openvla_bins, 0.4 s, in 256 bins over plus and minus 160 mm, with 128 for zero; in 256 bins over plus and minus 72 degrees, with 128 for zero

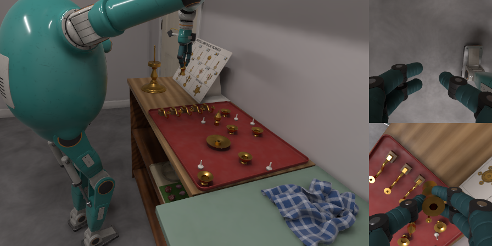R -6 -268 1053, -8 86 51, 36 -45 81, 6, tips 0 -12 145, 12 10 147, -12 12 146. L -674 121 1526, -8 87 49, 70 40 -60, 20, tips 0 19 146, 12 -18 147, -12 -18 147. Base. Camera 1314, 8 -88 -48

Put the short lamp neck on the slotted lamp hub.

92 66 170 129 128 128 0 128 128 128 128 128 128 128 128 128 128 128 128 128 128 128 41 128 128 128 128 128 128 128 128 128 128 128 128
